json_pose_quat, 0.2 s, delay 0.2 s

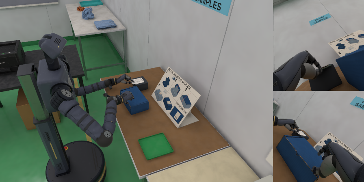R 521 -49 127, 43 27 -86, 73 46 51, 26, tips 15 18 124, 15 75 125, 6 44 74, -10 40 66, -21 39 59. L 627 236 80, 86 -28 -43, -45 -3 -89, 0, tips 15 -43 124, 16 -54 125, 6 -45 63, -10 -43 56, -22 -42 51. Base. Camera 202 -1211 1131, 24 76 -61, 95 -31 0
{"right": {"position": [0.521, -0.049, 0.127], "rotation": [0.128, 0.465, 0.844, 0.233], "gripper": 0.026, "thumb": [0.015, 0.018, 0.124], "index": [0.015, 0.075, 0.125], "middle": [0.006, 0.044, 0.074], "ring": [-0.010, 0.040, 0.066], "little": [-0.021, 0.039, 0.059]}, "left": {"position": [0.627, 0.236, 0.080], "rotation": [0.276, -0.553, 0.638, -0.459], "gripper": 0.000, "thumb": [0.015, -0.043, 0.124], "index": [0.016, -0.054, 0.125], "middle": [0.006, -0.045, 0.063], "ring": [-0.010, -0.043, 0.056], "little": [-0.022, -0.042, 0.051]}, "base": [0.000, 0.000, 0.000]}

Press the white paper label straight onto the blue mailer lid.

{"right": {"gripper": 0.025, "thumb": [0.015, 0.019, 0.124], "middle": [0.006, 0.044, 0.075], "ring": [-0.010, 0.041, 0.066]}, "left": {"position": [0.601, 0.235, 0.106], "rotation": [0.276, -0.552, 0.639, -0.459], "thumb": [0.016, -0.053, 0.120], "index": [0.018, -0.042, 0.120]}}
